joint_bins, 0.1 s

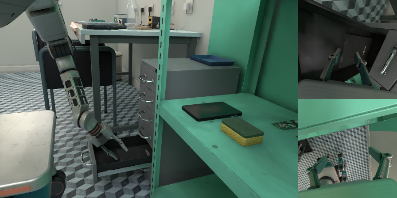R joints 40 122 28 128 -85 102 -166, 502 -366 848, 0 0 -100, 0 -100 0, 144. L joints 61 52 -90 79 -34 -42 50, 492 431 170, 62 0 -79, 79 -1 62, 53. Torso joints 22. Camera 289 -479 814, 34 87 -35, 94 -34 4

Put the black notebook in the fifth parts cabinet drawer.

128 128 128 128 128 128 128 255 128 128 128 128 128 128 128 94 128
